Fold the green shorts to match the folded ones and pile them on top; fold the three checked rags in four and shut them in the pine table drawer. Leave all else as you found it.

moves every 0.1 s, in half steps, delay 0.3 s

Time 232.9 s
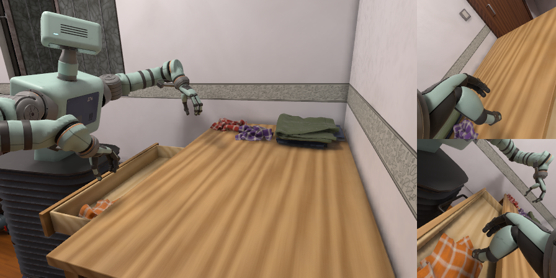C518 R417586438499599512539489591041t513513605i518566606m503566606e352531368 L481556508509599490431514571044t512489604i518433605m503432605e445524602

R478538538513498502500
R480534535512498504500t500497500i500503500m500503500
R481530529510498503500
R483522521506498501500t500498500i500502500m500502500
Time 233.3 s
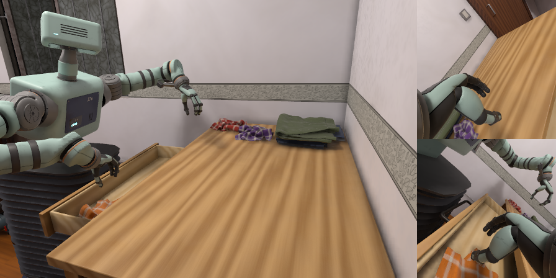C518 R412596447496597523538480590046t512510605i518569606m503569606e352545368 L481556508509599490431514571044t512489604i518433605m503432605e445524602

R487514516504498500500
Rt500499500
hold
R497498501
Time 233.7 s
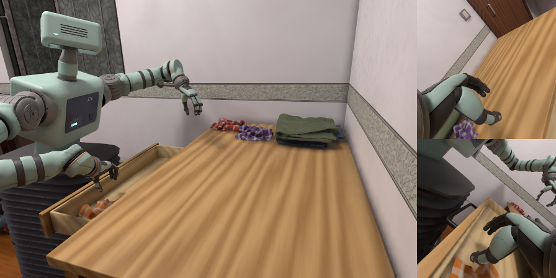C518 R409602453494595529537475590051t512508605i518571606m503571605e351555370 L481556508509599490431514571044t512489604i518433605m503432605e445524602

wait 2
R497506501
R496518503
R494526504
R494530504
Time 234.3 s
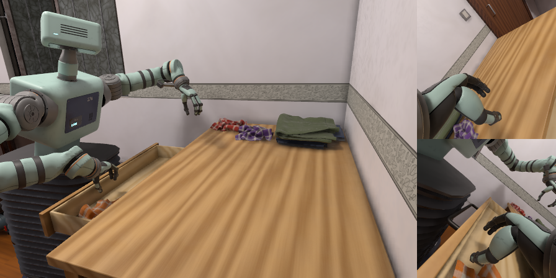C518 R408603454494595530536474589052t512507605i518572606m503572605e351557371 L481556508509599490431514571044t512489604i518433605m503432605e445524602

R496526503
R497520501500500500500
R497512501
R499508502
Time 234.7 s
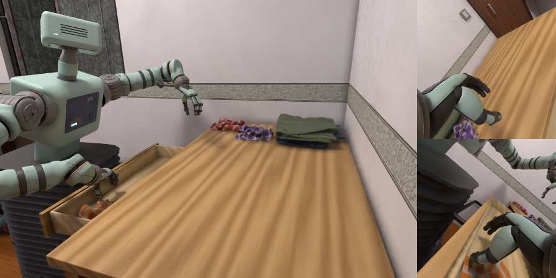C518 R408609454494595530536474589052t512507605i518572606m503572605e350561372 L481556508509599490431514571044t512489604i518433605m503432605e445524602

R500506500
hold
Rt500499500
hold
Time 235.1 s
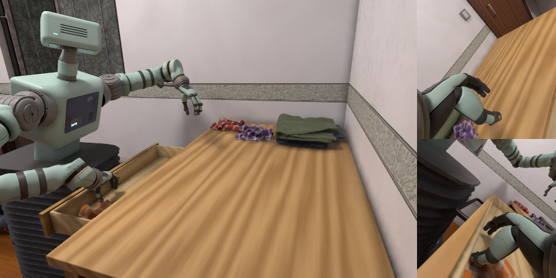C518 R408612454494595530536474589052t513507605i518572606m503572605e350563373 L481556508510599490431514571044t512489604i518433605m503432605e445524602

hold
R503504504501504498500t499498500
R507504508501506498500
R514504512502510496500
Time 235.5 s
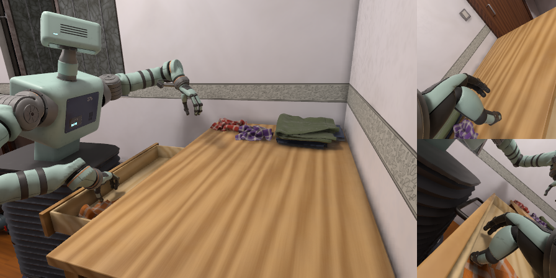C518 R408612454494595530536475590052t513508604i518572606m503572605e350563373 L481556508509599490431514571044t512489604i518433605m503432605e445524602

R521504513502512496500t497500500
R521504513500512496500t496501500
R523502512500514496500t495502500
R523502512500516496500t494503500
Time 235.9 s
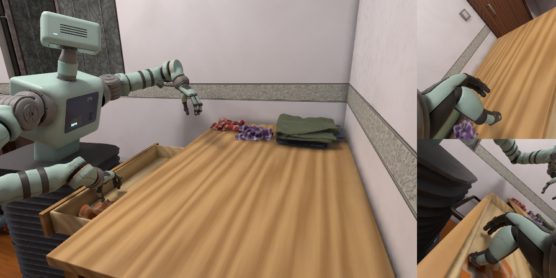C518 R410612455496596529541475588055t516505604i518572606m503572605e351565373 L481556508510599490431514571044t512489604i518433605m503432605e445524602

R523502512500516496500t494503500
R521502511501516494500
R522502509501516494500t495502500
R521502508500516496500t496502500
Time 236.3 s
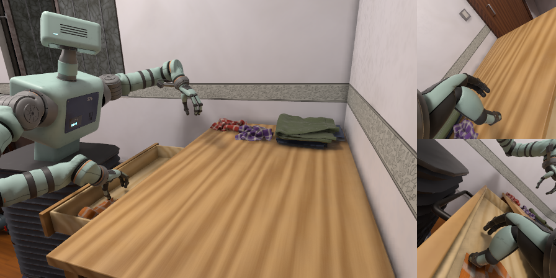C518 R415612457501596528550476583054t514505604i518572606m503572605e352568375 L481556508509599490431514571044t512489604i518433605m503432605e445524601

R519502507500514496500
R515502505502510496500
R509502504501508498500
R505504503t499501501
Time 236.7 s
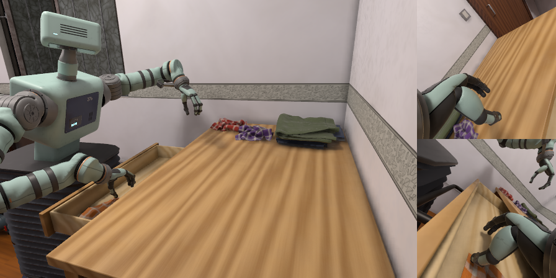C518 R420612459507596527559475577052t511507604i518572606m503572605e353574377 L481556508510599490431514571044t512489604i518433605m503432605e445524602

hold
hold
Rt499500500
R500502500t500500499
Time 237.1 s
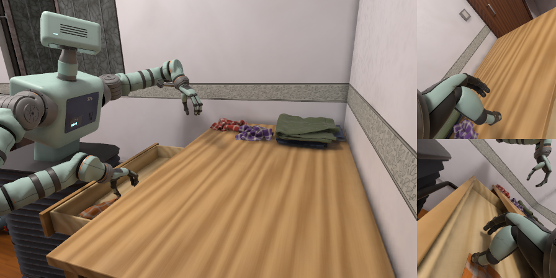C518 R422612460508596526562475574052t511507605i518572606m503572605e353577379 L481556508510599490431514571044t512489604i518433605m503432605e445524602

R499498502502498501500
R501492503502496501500t500499500
R502478501501494503500t501499500
R502466501499492506500
R505456498495492506500
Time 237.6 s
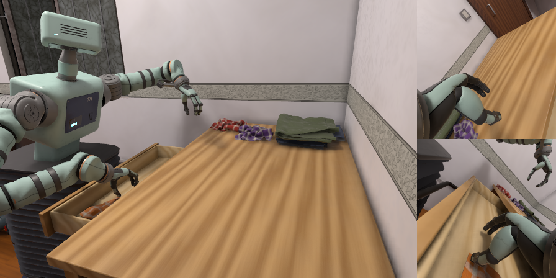C518 R422612460507596526562475575052t511507604i518572606m503572605e353576379 L481556508509599490430514571044t512489604i518433605m503432605e445524602

R512448495490492506500t501500500
R521440488488490505500
R533432483487490504500
R539430481487494504500
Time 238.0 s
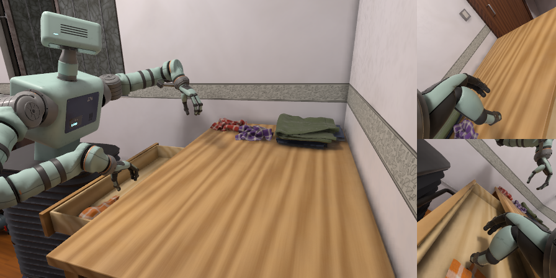C518 R423604459502597524558480579053t512507604i518572606m503572605e360571376 L481556508510599490431514571044t512489604i518433605m503432605e445524602

R539430484488496505500
R541430485489500504500
R543432486490504502500
R540440487490506502500
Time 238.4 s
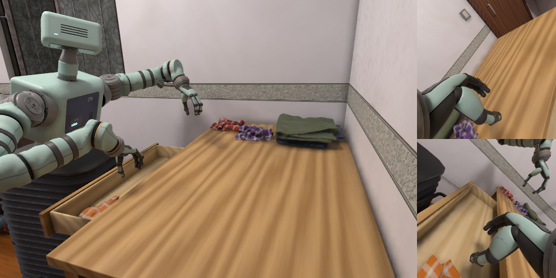C518 R431590455497599514554490583053t513507604i518572606m503572605e373558373 L481556508509599490430514571044t512489604i518433605m503432605e445524602

R536448487493504501500
R528460489496504500500
R519470494496502500500
R510484498
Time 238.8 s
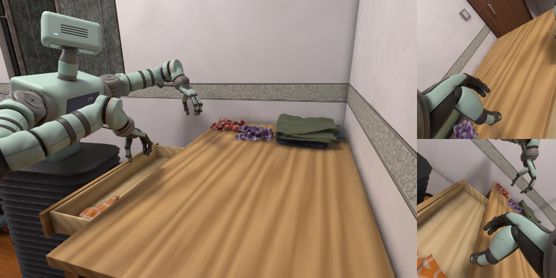C518 R440576451495600506556498583053t513507604i518572606m503572605e384548374 L481556508510599490430514571044t512489604i518433605m503432605e445524602

R502494501e505510503
hold
hold
R497498501500502500500 L510502512502498501500
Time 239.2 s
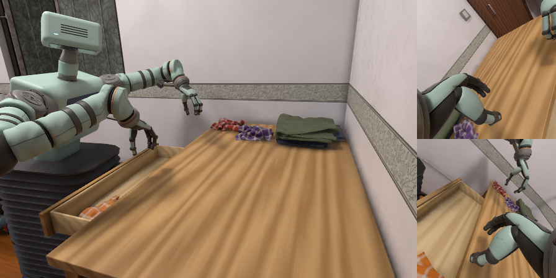C518 R444571450494600504557500582053t513507604i518572606m503572605e388544375 L481556508510599490431514571044t512489604i518433605m503432605e445524602

L524506523504496502500
L538512535504496504500
L550520543504494506500
L556522544506492505500
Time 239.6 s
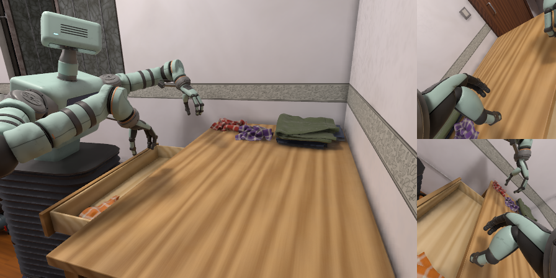C518 R444571450495600504558500582053t513507604i518572606m503572605e388544375 L483557510509599491430513570044t512489604i518433605m503432605e445524602

L557524542506492505500
L554526540506492505500
L554526540506492505500
L554528539506492505500
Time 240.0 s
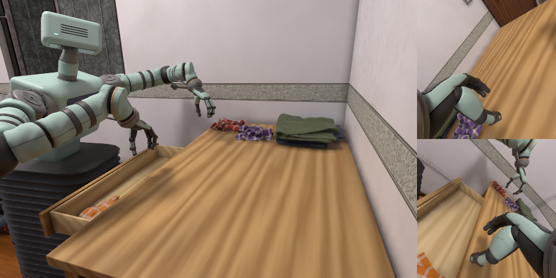C518 R444571450495600504558500582053t513507604i518572606m503572605e388544375 L495562519505600495426507567044t512489604i518433605m503432605e444525604

L555530537506490505500
L555532532505490507500
L554532531507490508500
L549532527506490505500
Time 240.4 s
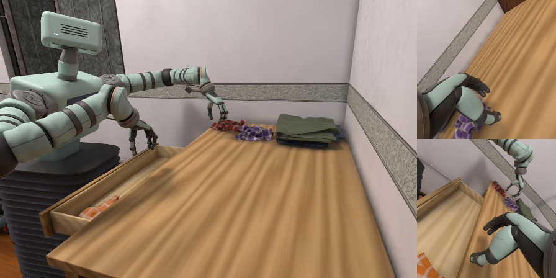C518 R444571450495600504558500582053t513507604i518572606m503572605e388544375 L507569528499600500422500563044t512489604i518433605m503432605e445528603

L541528521504490504500
L530522515505492503500
L519514512504496502500
L508504506502498501500
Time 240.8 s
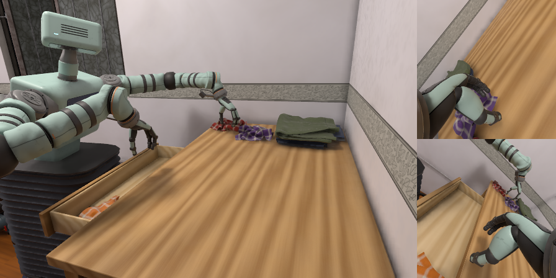C518 R444571450495600504558500582053t513507604i518572606m503572605e388544375 L519577534493600504418492556044t512489604i518433605m503432605e448532597

hold
hold
hold
hold
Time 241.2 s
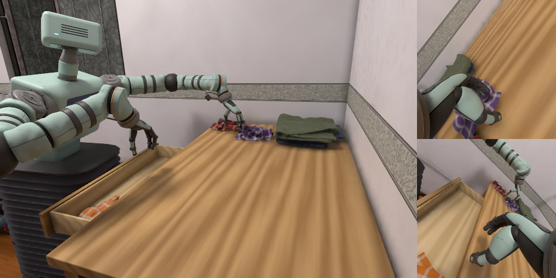C518 R444571450495600504558500582053t513507604i518572606m503572605e388544375 L523580536491599506416489554044t512489604i518433605m503432605e450534594

L498498499
L499496497
L498496499
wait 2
L496506503499498497500
L495518506
L494528508497496496500
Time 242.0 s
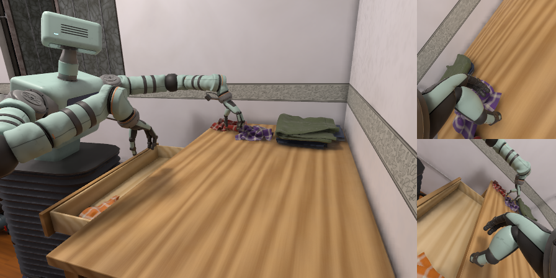C518 R444571450495600504558500582053t513507604i518572606m503572605e388544375 L523580536491599506416489554044t512489604i518433605m503432605e451534594

L495532506496496494500
L496530504497496496500
L497524501
L500518500
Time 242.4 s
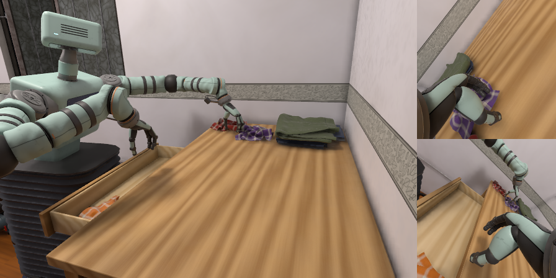C518 R444571450495600504558500582053t513507604i518572606m503572605e388544375 L522584537493600505415492552044t512489604i518433605m503432605e449536595

L500512500
L501506498
L501502498
hold
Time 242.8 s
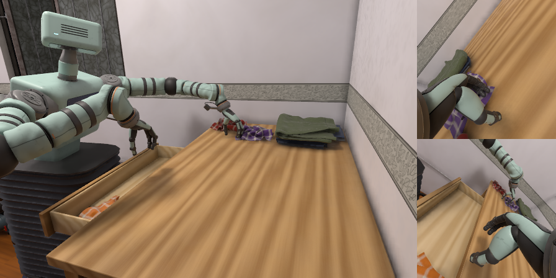C518 R444571450495600504558500582053t513507604i518572606m503572605e388544375 L523590537494600503414493551044t512489604i518433605m503432605e449539596

R500498500
L497502501500500500500
Lm500498501
Li500498500
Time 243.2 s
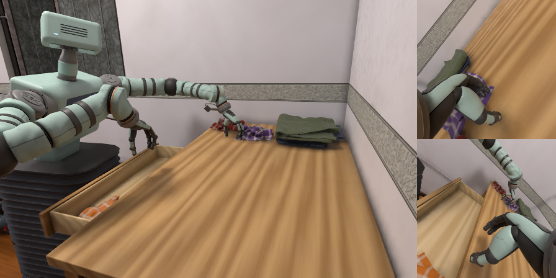C518 R444571450495600504558500582053t513507604i518572606m503572605e388544375 L523591537495600503414494551043t512489604i518433605m503433605e449540596

L498500499
L494502490
L490502479m501497501
L482500469i500499501
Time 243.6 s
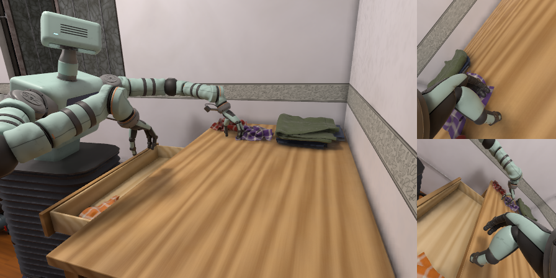C518 R444571450495600504558500582053t513507604i518572606m503572605e388545375 L523591537495600503414494551043t512489604i518433605m503433605e449540596

L476502459
L473502455
L472502457e510496480
L471502459
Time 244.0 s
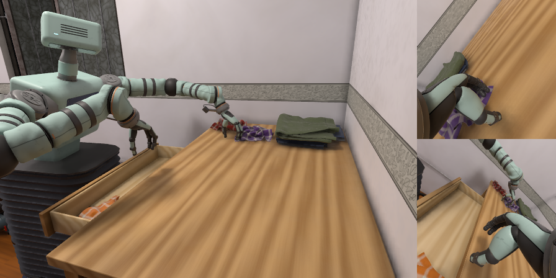C518 R444571450495600504558500582053t513507604i518572606m503572605e388545375 L521591533495600503414494551044t512489604i518432605m504433605e450540595

L471502459i500501499
L471502461501502503500m500499500
L468502461501504503500
L464502464499504502500
